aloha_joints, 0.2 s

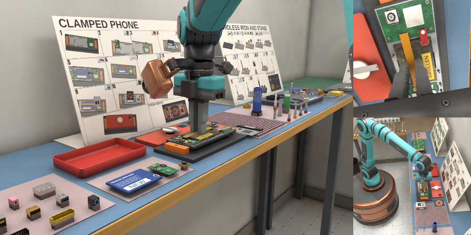R joints 53 13 97 0 70 -131, 488 -568 42, 0 0 -100, -98 20 0, 11. Camera 179 99 248, 47 -85 -24, -88 -48 -1
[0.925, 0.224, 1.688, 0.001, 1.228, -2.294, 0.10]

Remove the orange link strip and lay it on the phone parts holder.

[0.925, 0.223, 1.683, 0.000, 1.236, -2.294, 0.07]
